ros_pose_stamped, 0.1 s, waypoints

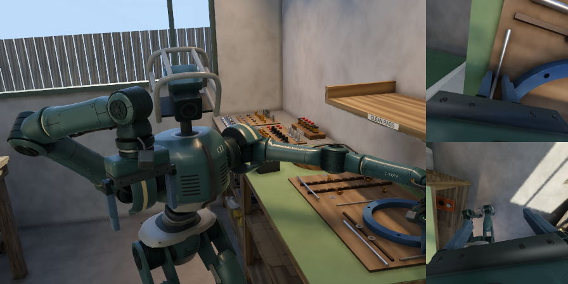R 383 -323 315, 0 0 -100, 0 -100 0, 110. L 625 388 21, 0 0 -100, -89 46 0, 22. Base. Camera 953 -556 623, -78 56 -28, 59 80 -7
right_pose: {position: {x: 0.3828, y: -0.3229, z: 0.3149}, orientation: {x: 1.000, y: 0.000, z: 0.001, w: 0.000}}
right_gripper: {position: 0.1100}
left_pose: {position: {x: 0.6249, y: 0.3878, z: 0.0211}, orientation: {x: -0.518, y: 0.855, z: -0.001, w: 0.002}}
left_gripper: {position: 0.0219}
base: {forward: 0.0000, left: 0.0000, turn_left: 0.000}

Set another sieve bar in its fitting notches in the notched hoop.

right_pose: {position: {x: 0.3835, y: -0.3228, z: 0.3145}, orientation: {x: 1.000, y: 0.000, z: 0.000, w: 0.000}}
left_pose: {position: {x: 0.6252, y: 0.3877, z: 0.0193}, orientation: {x: -0.522, y: 0.853, z: -0.001, w: 0.002}}
left_gripper: {position: 0.0000}
base: {forward: 0.0000, left: 0.0008, turn_left: 0.000}
